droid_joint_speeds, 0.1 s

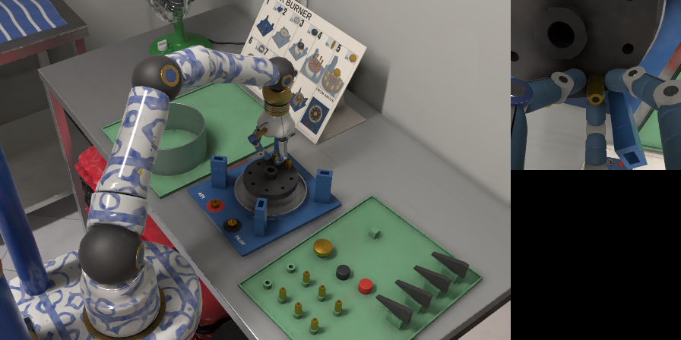R joints -47 55 -44 76 40 65 -79, 581 214 98, -1 1 -100, 22 98 0, 20, tips 0 -18 146, 15 9 146, -16 9 146. Torso joints 583. Base. Camera -149 -734 1175, 42 59 -69, 82 -58 0

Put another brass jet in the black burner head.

[0.00, 0.00, 0.00, 0.00, 0.00, 0.00, 0.00, 0.83, 0.000, 0.004, 0.009, 0.000, 0.000, 0.000, 0.000, 0.000, 0.000, 0.000, 0.000, 0.000, 0.00]
